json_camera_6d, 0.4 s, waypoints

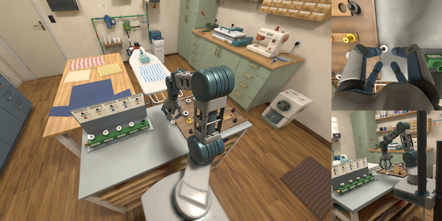R 40 35 817, -1 70 72, -93 -26 25, 40, tips 0 -30 158, 30 0 157, 0 29 157, -30 0 157. Base. Head -23 46. Camera 704, 0 -70 -72
{"arm": {"position": [0.040, 0.035, 0.817], "rotation": [-0.358, 0.668, -0.652, -0.934, -0.261, 0.245], "gripper": 0.040, "thumb": [0.000, -0.030, 0.158], "index": [0.030, 0.000, 0.157], "middle": [0.000, 0.029, 0.157], "ring": [-0.030, 0.000, 0.157]}, "base": [0.000, 0.000, 0.000], "head": [-0.401, 0.799]}

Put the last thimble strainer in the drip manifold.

{"arm": {"position": [0.051, 0.035, 0.819], "rotation": [-0.358, 0.669, -0.651, -0.934, -0.259, 0.247], "gripper": 0.041, "thumb": [0.000, -0.030, 0.158], "index": [0.030, 0.000, 0.157], "middle": [0.000, 0.030, 0.157], "ring": [-0.030, 0.000, 0.157]}, "base": [0.000, 0.000, 0.000], "head": [-0.400, 0.799]}
